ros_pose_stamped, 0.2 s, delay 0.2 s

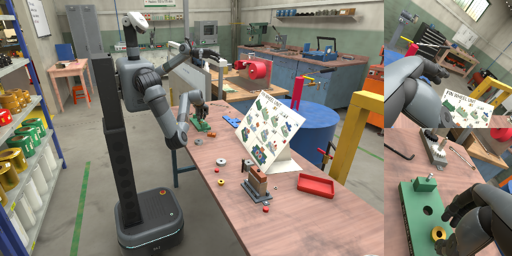R 434 9 879, 0 2 -100, 75 66 1, 30, tips 17 23 123, 26 70 125, 6 70 124, -13 40 66. L 512 43 1260, -9 -95 -28, -99 11 -6, 96, tips 17 13 122, 29 -106 123, 6 -107 125, -18 -107 121. Base. Camera -116 -1242 1485, 32 84 -44, 93 -37 -3
right_pose: {position: {x: 0.4340, y: 0.0087, z: 0.8792}, orientation: {x: -0.412, y: -0.911, z: -0.009, w: 0.003}}
right_gripper: {position: 0.0301}
right_thumb: {thumb_x: 0.0168, thumb_y: 0.0232, thumb_z: 0.1233}
right_index: {index_x: 0.0256, index_y: 0.0698, index_z: 0.1248}
right_middle: {middle_x: 0.0056, middle_y: 0.0699, middle_z: 0.1242}
right_ring: {ring_x: -0.0131, ring_y: 0.0402, ring_z: 0.0661}
left_pose: {position: {x: 0.5120, y: 0.0434, z: 1.2604}, orientation: {x: 0.520, y: -0.609, z: 0.415, w: 0.431}}
left_gripper: {position: 0.0960}
left_thumb: {thumb_x: 0.0168, thumb_y: 0.0126, thumb_z: 0.1220}
left_index: {index_x: 0.0291, index_y: -0.1060, index_z: 0.1235}
left_middle: {middle_x: 0.0056, middle_y: -0.1069, middle_z: 0.1246}
left_ring: {ring_x: -0.0180, ring_y: -0.1070, ring_z: 0.1210}
base: {forward: 0.0000, left: 0.0000, turn_left: 0.000}

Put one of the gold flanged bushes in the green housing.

right_pose: {position: {x: 0.4318, y: 0.0082, z: 0.8791}, orientation: {x: -0.416, y: -0.910, z: 0.000, w: 0.002}}
right_gripper: {position: 0.0168}
right_thumb: {thumb_x: 0.0168, thumb_y: 0.0285, thumb_z: 0.1233}
right_index: {index_x: 0.0242, index_y: 0.0601, index_z: 0.1248}
right_middle: {middle_x: 0.0056, middle_y: 0.0630, middle_z: 0.1242}
right_ring: {ring_x: -0.0132, ring_y: 0.0406, ring_z: 0.0671}
left_pose: {position: {x: 0.5121, y: 0.0434, z: 1.2603}, orientation: {x: 0.520, y: -0.609, z: 0.415, w: 0.431}}
base: {forward: -0.0002, left: 0.0000, turn_left: 0.001}
